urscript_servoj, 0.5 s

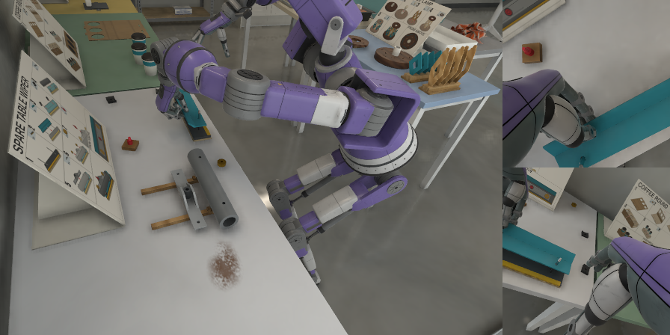R joints 60 120 -12 135 95 -51 43, 418 -316 957, 0 0 -100, 100 0 0, 96, tips 15 -12 123, 21 106 124, 4 106 125, -13 107 122. L joints 135 2 -98 65 106 -82 76, 529 -111 851, -61 -25 -75, -74 -14 65, 0, tips 15 -37 124, 23 -52 126, 7 -53 124, -10 -38 58. Torso joints 265. Base. Camera 568 798 1428, -23 -72 -66, -97 21 11
servoj([1.0466, 2.0968, -0.2053, 2.3528, 1.6575, -0.8948, 0.7584]) # right
rq_move(0) # right
set_thumb([0.015, -0.012, 0.123]) # right
set_index([0.021, 0.106, 0.124]) # right
set_middle([0.004, 0.106, 0.125]) # right
set_ring([-0.013, 0.107, 0.122]) # right
servoj([2.3508, 0.0392, -1.7111, 1.1281, 1.8520, -1.4339, 1.3344]) # left
rq_move(254) # left
set_thumb([0.015, -0.037, 0.124]) # left
set_index([0.023, -0.052, 0.126]) # left
set_middle([0.007, -0.053, 0.124]) # left
set_ring([-0.010, -0.038, 0.058]) # left
set_torso([0.265])
set_base([0.000, 0.000, 0.0000])

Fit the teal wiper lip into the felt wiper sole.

servoj([1.0481, 2.0970, -0.2063, 2.3533, 1.6578, -0.8948, 0.7581]) # right
servoj([2.2836, 0.0371, -1.7357, 1.1364, 1.7970, -1.3810, 1.3421]) # left
rq_move(255) # left
set_thumb([0.018, -0.055, 0.117]) # left
set_index([0.021, -0.044, 0.121]) # left
set_middle([0.006, -0.049, 0.123]) # left
set_ring([-0.010, -0.039, 0.058]) # left
